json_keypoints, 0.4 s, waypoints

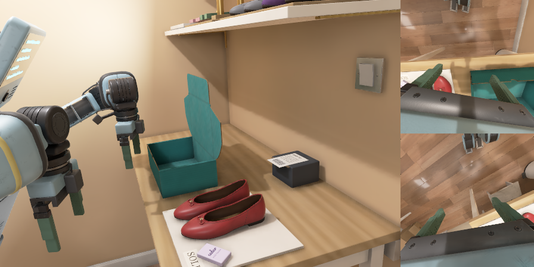R 399 -165 169, 0 0 -100, 0 100 0, 110. L 456 195 167, 0 0 -100, 0 100 0, 110. Base. Camera 697 -700 504, -3 95 -30, 100 1 -9
{"right": {"points": [399.4, -165.3, 288.8, 399.5, -230.1, 168.6, 399.4, -100.1, 168.9]}, "left": {"points": [455.9, 195.1, 287.0, 455.9, 260.2, 167.0, 456.0, 130.2, 166.9]}, "base": [0.0, 0.0, 0.000]}

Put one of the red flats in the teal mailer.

{"right": {"points": [399.6, -164.5, 288.8, 399.6, -229.4, 168.7, 399.6, -99.4, 168.8]}, "left": {"points": [456.1, 195.8, 286.7, 456.1, 260.8, 166.7, 456.2, 130.8, 166.7]}, "base": [16.9, 60.1, 0.104]}
